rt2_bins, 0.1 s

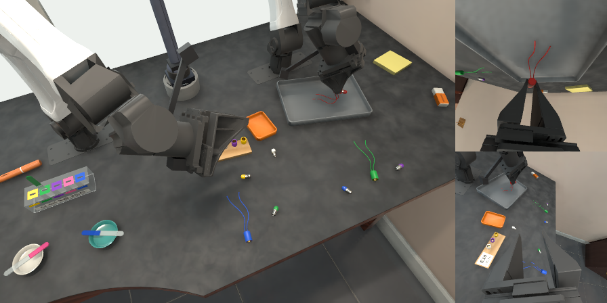R 344 10 199, 12 84 -52, 83 21 52, 41. L 259 342 53, 43 46 -78, -69 72 5, 13. Camera 646 -129 574, -54 21 -82, 44 90 -6

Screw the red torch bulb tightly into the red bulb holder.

0 128 128 128 128 128 128 117 130 130 125 128 128 128 225
